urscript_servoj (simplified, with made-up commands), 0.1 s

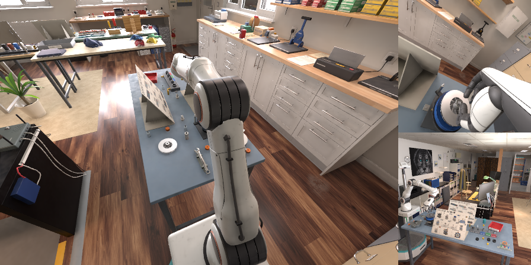R joints 5 26 80 -67 96 76, 656 -193 174, 1 -1 -100, -18 -98 1, 6, tips 24 47 155, 25 86 156, 9 61 105, -14 57 94, -31 56 85. Torso joints 460. Base. Head -22 45. Camera 18 126 689, 66 -27 -71, -37 -93 0
servoj([0.0934, 0.4604, 1.3893, -1.1671, 1.6696, 1.3182])
rq_move(244)
set_thumb([0.024, 0.047, 0.155])
set_index([0.025, 0.086, 0.156])
set_middle([0.009, 0.061, 0.105])
set_ring([-0.014, 0.057, 0.094])
set_little([-0.031, 0.056, 0.085])
set_torso([0.460])
set_base([0.000, 0.000, 0.0000])
set_head([-0.3843, 0.7823])

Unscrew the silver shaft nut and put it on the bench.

servoj([0.0945, 0.5939, 1.2078, -1.2387, 1.9538, 1.3656])
rq_move(245)
set_thumb([0.024, 0.047, 0.154])
set_little([-0.030, 0.056, 0.085])
set_base([0.000, 0.000, 0.0006])
